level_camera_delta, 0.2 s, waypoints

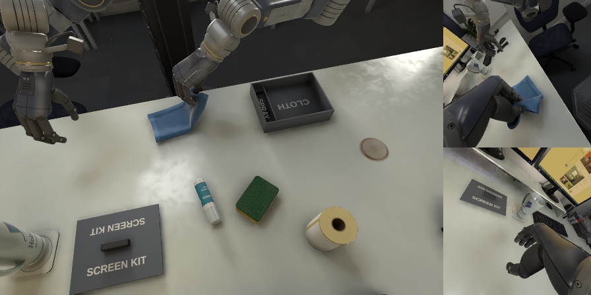R -390 445 327, 0 100 0, -20 0 -98, 50, tips 15 14 125, 21 79 125, 4 79 125, -12 80 122, -28 82 109. L -105 477 448, -7 100 -2, 94 8 32, 0, tips 15 -36 124, 21 -52 126, 3 -50 126, -13 -47 121, -28 -49 110. Camera 1296, -4 86 50, 100 5 0

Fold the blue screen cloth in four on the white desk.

R500500500500500500499t500500500i500501500m500500500r500500500l500499500 L465495488501500498500t507456473i497527486m503514492r500500500l500500500
